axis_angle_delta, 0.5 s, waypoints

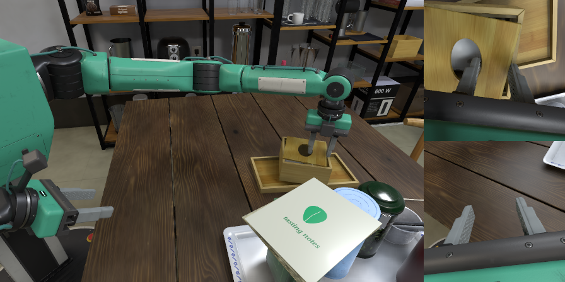R 398 89 172, 9 81 -58, 99 -11 0, 60. L 683 628 102, 1 0 -100, 96 29 1, 40. Camera 799 -69 573, -49 66 -57, 81 59 0

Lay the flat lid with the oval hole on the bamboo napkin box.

right position: 0.0 0.0 0.0
left position: 0.0 0.0 0.0; rotation: -0.72 0.54 -0.43 0.1; gripper: 6.0
